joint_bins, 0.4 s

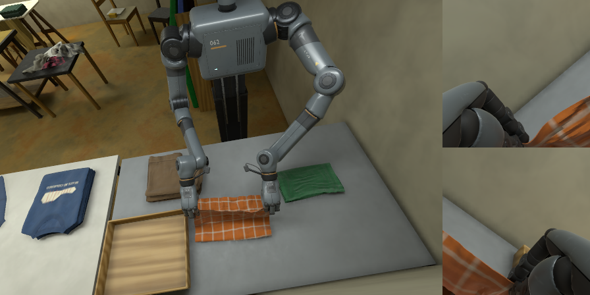R joints -2 13 -12 91 -11 -38 30, 588 -276 128, 27 -3 -96, 96 -11 27, 0, tips 14 46 122, 24 52 126, 6 54 127, -13 48 121. L joints 67 32 -113 79 -1 -48 124, 632 27 133, 29 -2 -96, -95 9 -29, 0, tips 13 -45 123, 24 -49 125, 6 -55 127, -13 -48 121. Torso joints 852. Base. Camera 873 -119 999, -57 0 -82, 16 98 -10

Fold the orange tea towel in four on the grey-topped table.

117 126 126 125 116 143 136 0 128 128 128 128 128 128 128 128 128 128 128 128 116 125 127 126 112 119 138 0 128 128 128 128 128 128 128 128 128 128 128 128 128 128 128 128
